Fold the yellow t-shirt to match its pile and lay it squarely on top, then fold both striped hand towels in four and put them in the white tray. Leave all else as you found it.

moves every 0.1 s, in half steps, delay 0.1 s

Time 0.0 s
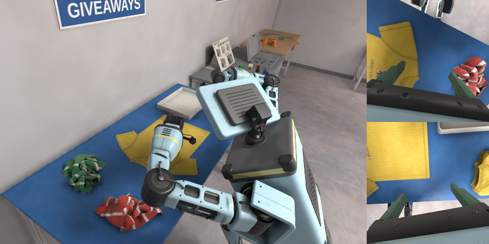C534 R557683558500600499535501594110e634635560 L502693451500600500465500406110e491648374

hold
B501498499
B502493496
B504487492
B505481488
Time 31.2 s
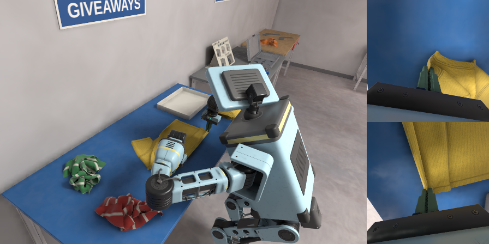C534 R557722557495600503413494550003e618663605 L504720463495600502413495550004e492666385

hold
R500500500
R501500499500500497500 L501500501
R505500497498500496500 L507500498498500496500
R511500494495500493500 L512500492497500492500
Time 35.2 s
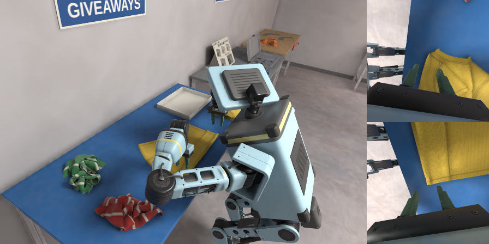C534 R567702551512599492414515549045e619654604 L514702458513599493414515549045e492660386

R467470519503500505500 L464472532503500505500e494476524
R462474522503500505500 L458474538503500505500
R453476525503500505500 L450476544503500505500
R448478528503500505500 L442478550503500505500
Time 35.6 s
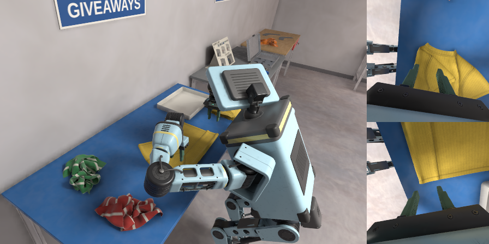C534 R561697554509599494414511549045e618652603 L507697464510599495414511549045e491657390

R442480534505500507500 L435482557503500508500
R438484536505500507500 L431484562503500508500
R431488538505500507500e467490489 L424486567505500507500e490488559
R430490539505500507500e465490488 L420490568505500507500e492488560
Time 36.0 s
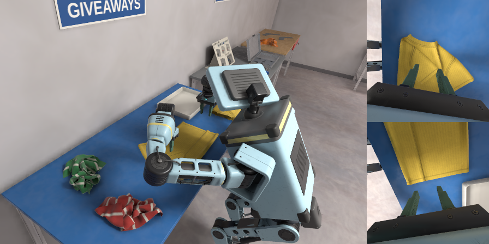C534 R546693563504600498413505550045e610650601 L490693479505600497413505550045e489654404

R435492536503500505500e470494489 L428494562503500508500e497492557
R448498528503500505500 L443500551503500505500e498496550
R463498520 L461500535502500504500
R478498513 L476500521502500504500
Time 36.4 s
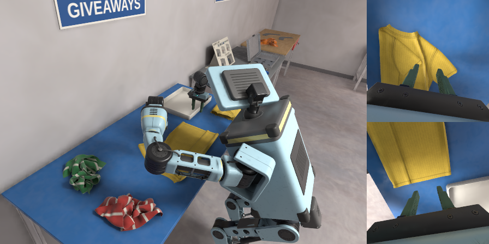C534 R535692569501600500413501550045e605649600 L479692489502600499413502550045e488653413

R490500505 L488500511
hold
hold
R500500500
R499500501
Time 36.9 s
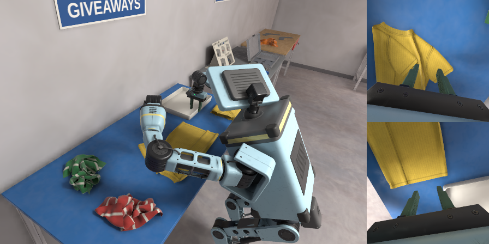C534 R533692570501600500413500550045e603649599 L477692491500600500413500550045e488653416

R496502502 L496502504
R492504503500500500497 L492504512
R483510507 L484510521
R477516511499500501496 L479516529500500500497
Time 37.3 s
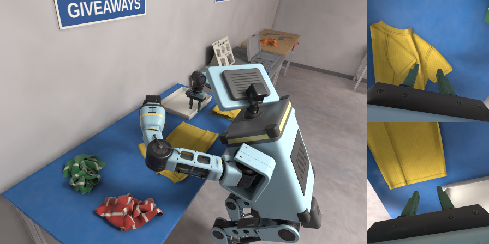C534 R531693571500600500413500550042e602650598 L475693494500600500413500550045e488653419

R470524513 L472524537
R465530515 L468528544
R465536515 L466534544
R468538515500500500496 L468538541
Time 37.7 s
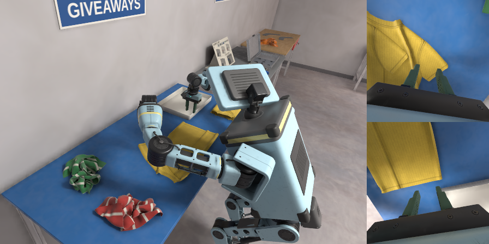C534 R525698574500600499413500550040e599652597 L469698501500600500413501550042e489655426

R472542513 L472540537
R477544511501500501497e484514494 L475540534501500501497
R482546508e490516496 L477544528
R486546506e491520498 L480544525
